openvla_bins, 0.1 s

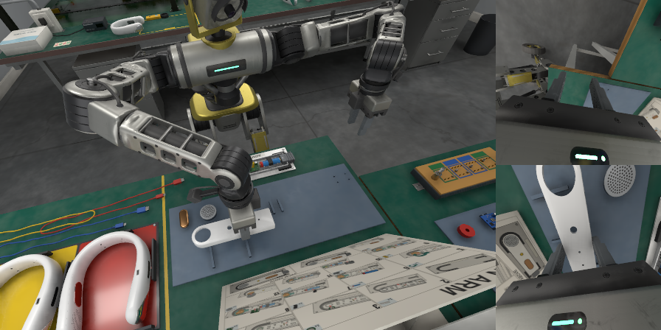R -13 143 554, 7 66 75, -25 -71 65, 51. L 326 -118 681, 6 63 77, 25 74 -63, 45. Base. Camera 1325, -6 -63 -77

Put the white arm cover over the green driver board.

134 114 137 130 128 128 112 128 128 128 128 128 128 105 128 128 128
